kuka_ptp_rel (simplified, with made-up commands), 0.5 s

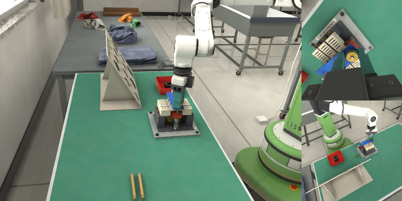R joints 49 88 -114 102 82 -67 -72, 853 -63 136, 0 0 -100, 78 62 0, 35. Torso joints 525. Base. Camera 1410 636 639, -46 -74 -49, -86 50 4

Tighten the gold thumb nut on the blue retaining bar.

PTP_REL {A1 -1.05, A2 0.99, A3 -2.49, A4 -0.49, A5 0.48, A6 2.68, A7 -58.69}
SET_torso({t1 8.6})
